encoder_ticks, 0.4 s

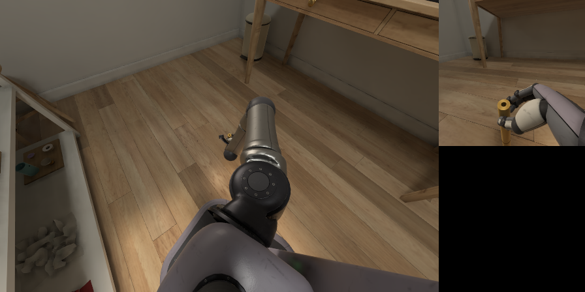R joints 76 68 27 94 8 69 48, 331 -519 190, 69 -32 -64, -42 -91 0, 16, tips 13 22 105, 21 50 106, 6 51 105, -8 34 51. Torso joints 258. Base. Head -55 58. Camera 90 -58 916, 30 -43 -85, -82 -57 0
2918,2820,2358,3115,2134,2833,2589,16,13,22,105,21,50,106,6,51,105,-8,34,51,258,0,0,2048,1422,2707

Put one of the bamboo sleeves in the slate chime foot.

3036,2826,2269,3105,2194,2785,2561,1,15,29,104,20,44,105,6,51,105,-8,34,52,257,0,0,2048,1422,2707
